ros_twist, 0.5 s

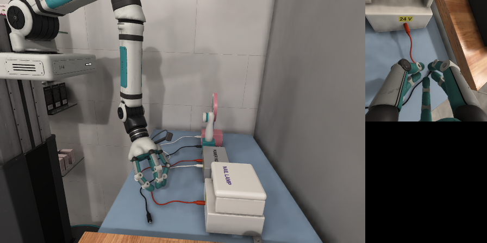R 511 -206 79, 42 -50 -75, -88 -43 -20, 24, tips 0 -20 146, 19 -6 146, 12 16 146, -12 17 146, -19 -6 146. Base. Camera 610 -741 467, -4 95 -32, 100 6 4

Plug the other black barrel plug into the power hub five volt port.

twist: {linear: {x: -0.044, y: -0.002, z: -0.037}, angular: {x: 0.04, y: 0.02, z: -0.58}}
gripper: {position: 0.024}
thumb: {thumb_x: 0.000, thumb_y: 0.000, thumb_z: 0.000}
index: {index_x: 0.000, index_y: 0.000, index_z: 0.000}
middle: {middle_x: 0.000, middle_y: 0.000, middle_z: 0.000}
ring: {ring_x: 0.000, ring_y: 0.000, ring_z: 0.000}
little: {little_x: 0.000, little_y: 0.000, little_z: 0.000}
cmd_vel: {linear: {x: 0.000, y: 0.000}, angular: {z: 0.000}}
